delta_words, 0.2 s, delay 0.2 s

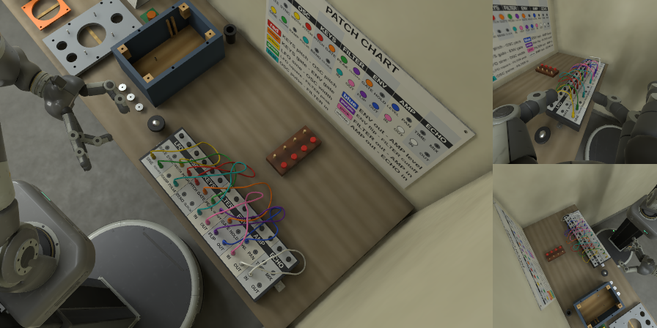R -340 939 423, 86 33 -39, -42 2 -91, 60, tips 0 -43 167, 30 124 157, 0 41 169, -30 124 158. Base. Camera 1184, -2 95 32, 100 2 0

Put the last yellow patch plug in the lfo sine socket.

done
